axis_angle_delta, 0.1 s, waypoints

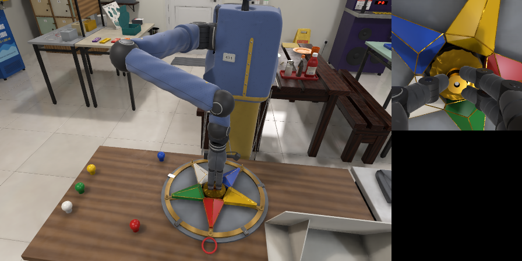R 759 -1 72, 0 1 -100, 100 7 0, 15, tips 0 -22 176, 15 13 178, -15 17 178. Base. Camera 1482 83 830, -80 -19 -57, -24 97 1

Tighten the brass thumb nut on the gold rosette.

position: 0.0 0.0 0.0; rotation: -0.40 -0.19 0.90 1.4; gripper: 0.1; thumb: 0.0 1.3 -0.5; index: 0.0 -1.1 -0.4; middle: 0.0 -1.2 -0.5
base: 0.0 0.0 0.0
